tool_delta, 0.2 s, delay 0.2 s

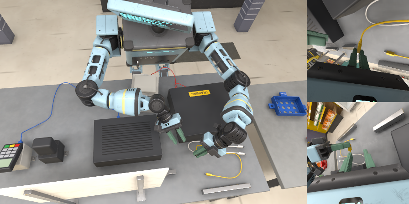R 163 875 330, 53 63 -56, -80 58 -11, 34. L 247 901 273, -55 81 -18, 78 43 -45, 8. Base. Camera 1012, 4 85 52, 100 -5 0

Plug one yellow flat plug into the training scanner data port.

R501500500500500500500 L495463501534498444492 B500500500
